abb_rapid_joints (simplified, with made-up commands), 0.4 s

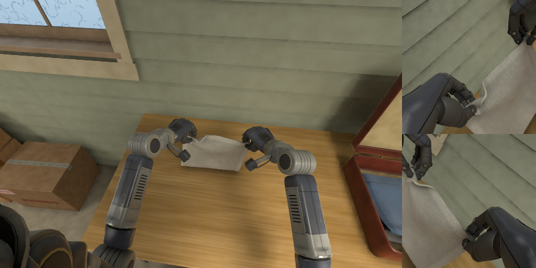R joints 18 14 -26 99 24 -55 -19, 560 -94 1021, 34 16 -93, 83 41 38, 0, tips 16 44 122, 20 59 126, 4 58 126, -12 51 122, -28 53 109. L joints 15 13 -18 101 25 -57 -22, 557 120 1023, 34 -16 -93, -85 37 -38, 0, tips 17 -43 123, 22 -59 126, 4 -58 126, -13 -51 122, -27 -53 109. Torso joints 716. Base. Head 9 49. Camera 111 12 1574, 65 10 -75, 15 -99 0
T_ROB_R: MoveAbsJ [17.5,14.4,-25.5,98.8,23.7,-54.6,-18.7], v10, fine, tool0;
T_ROB_R: g_MoveTo 0.0;
T_ROB_R: Set_thumb [16.3,44.2,122.2];
T_ROB_R: Set_index [19.7,59.2,125.6];
T_ROB_R: Set_middle [4.1,57.8,125.8];
T_ROB_R: Set_ring [-12.3,51.5,121.7];
T_ROB_R: Set_little [-28.0,53.5,108.9];
T_ROB_L: MoveAbsJ [15.4,12.8,-18.2,100.5,24.7,-56.8,-21.6], v10, fine, tool0;
T_ROB_L: g_MoveTo 0.2;
T_ROB_L: Set_thumb [17.1,-43.4,122.7];
T_ROB_L: Set_index [21.8,-59.4,126.2];
T_ROB_L: Set_middle [4.1,-57.9,125.7];
T_ROB_L: Set_ring [-12.9,-51.2,121.7];
T_ROB_L: Set_little [-27.0,-53.0,109.4];
Set_torso [715.9];
Set_base [0.0,0.0,0.0];
Set_head [8.7,48.8];

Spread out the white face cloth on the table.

T_ROB_R: MoveAbsJ [19.4,5.2,-25.2,102.2,24.0,-50.7,-24.5], v150, fine, tool0;
T_ROB_R: g_MoveTo 0.4;
T_ROB_R: Set_thumb [18.3,65.6,111.9];
T_ROB_R: Set_index [19.6,41.3,118.5];
T_ROB_R: Set_middle [4.4,49.6,121.7];
T_ROB_R: Set_ring [-12.3,52.1,121.7];
T_ROB_R: Set_little [-28.0,53.4,109.0];
T_ROB_L: MoveAbsJ [16.7,3.7,-17.8,103.9,25.5,-52.5,-27.0], v150, fine, tool0;
T_ROB_L: g_MoveTo 0.0;
T_ROB_L: Set_thumb [18.7,-66.6,111.3];
T_ROB_L: Set_index [20.3,-40.8,118.9];
T_ROB_L: Set_middle [4.2,-49.4,121.7];
T_ROB_L: Set_ring [-12.8,-50.8,121.5];
Set_head [8.7,49.0];
